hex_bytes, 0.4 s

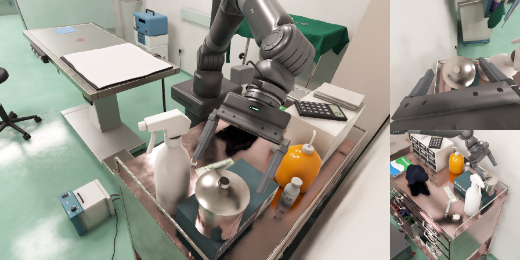R 76 286 258, -40 71 -58, -82 0 57, 110. Camera 1403, 4 62 78, 100 -7 0

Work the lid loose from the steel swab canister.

725809A8C800800800000
